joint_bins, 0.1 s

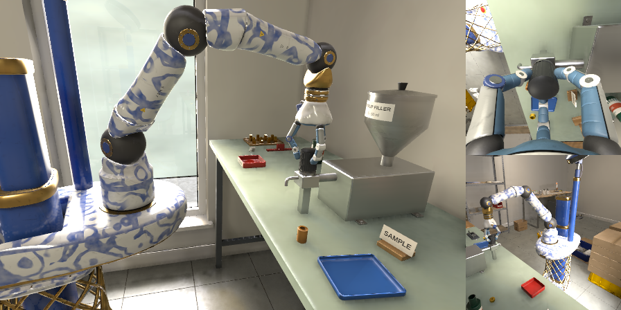R joints 57 34 50 81 -25 77 39, 513 -209 173, 0 1 -100, 70 -71 0, 41, tips 0 -28 146, 25 13 146, -24 14 146. Torso joints 489. Base. Camera 16 -754 396, 42 86 -30, 90 -43 2

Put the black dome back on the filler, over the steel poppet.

125 126 122 129 132 126 170 46 128 128 128 128 128 128 128 128 128 128 128 128 128
